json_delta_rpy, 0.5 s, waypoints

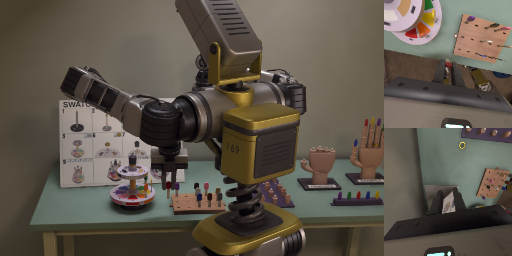R 500 -260 232, 0 0 -100, -98 20 0, 24. L 285 35 111, 15 -9 -98, -50 -86 0, 16. Base. Camera -931 851 774, 76 -57 -31, -59 -81 3

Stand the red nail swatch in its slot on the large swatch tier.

{"right": {"position": {"x": 0.1, "y": 0.3, "z": -0.2}}, "left": {"position": {"x": 62.6, "y": 76.0, "z": 19.0}, "rotation": {"roll": 0.1, "pitch": 0.1, "yaw": 0.0}, "grip": 0.13}, "base": {"forward": -0.1, "left": 0.0, "turn_left": 0.0}}
